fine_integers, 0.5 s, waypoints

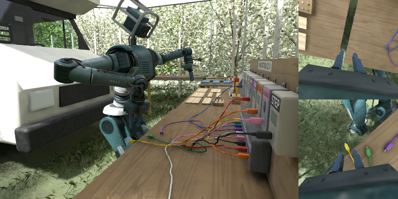R 172 -342 79, -22 15 -96, 53 85 1, 28. L 337 373 231, 20 -1 -98, -1 -100 0, 28. Base. Camera 550 -1180 368, -33 93 -18, 94 34 -2
17166,-34173,7932,-7882,-27698,-1245,2770,33668,37324,23093,31201,-137,3180,2770,0,0,0

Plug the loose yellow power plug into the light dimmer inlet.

16433,-34054,5464,-3234,-28493,-585,2770,33695,37326,23114,31203,-138,3180,2770,10,-2,-1
